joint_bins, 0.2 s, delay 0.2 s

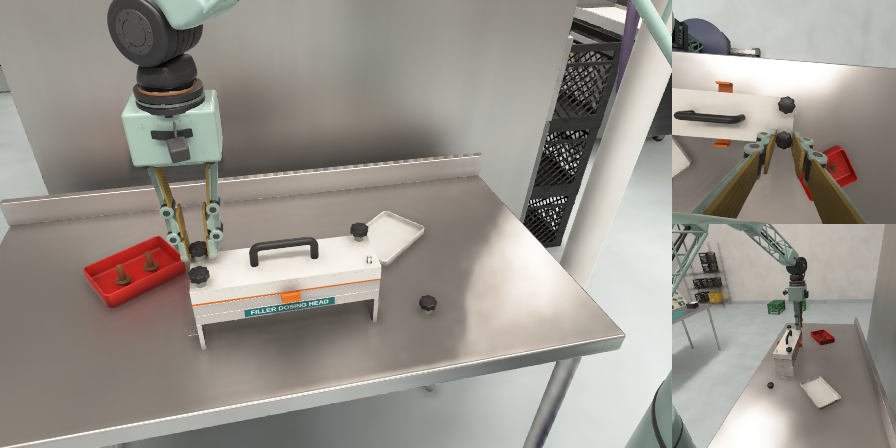R joints 32 38 88 0 54 -118, 740 -449 1014, 0 0 -100, 100 -7 0, 30. Torso joints 80. Base. Camera 674 234 1505, -19 -80 -57, -97 23 1

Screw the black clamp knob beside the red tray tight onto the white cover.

128 128 128 128 128 189 0 128 128 128 128
